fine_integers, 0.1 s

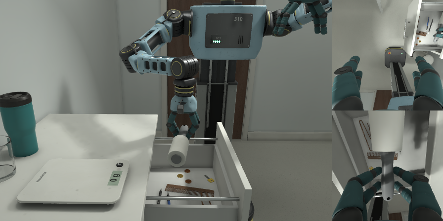R 500 -203 227, -1 0 -100, -16 -99 0, 19, tips 19 -18 131, 19 18 131, -19 20 131, -19 -20 131. L 426 159 552, 0 0 -100, 0 -100 0, 112, tips 19 66 131, 19 -66 131, -19 -66 131, -19 66 131. Camera 1282 -238 592, -94 -2 -34, -3 100 0
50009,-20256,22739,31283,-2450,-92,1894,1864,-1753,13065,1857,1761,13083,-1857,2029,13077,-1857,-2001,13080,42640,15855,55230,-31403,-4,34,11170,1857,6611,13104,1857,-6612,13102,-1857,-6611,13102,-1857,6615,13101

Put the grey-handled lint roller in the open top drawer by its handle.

49654,-19024,14916,31361,-1134,42,408,1861,-404,12530,1857,-158,12233,-1857,-1,12293,-1857,119,12230,42648,15835,55227,-31407,-4,21,11170,1857,6611,13104,1857,-6612,13102,-1857,-6611,13102,-1857,6615,13100
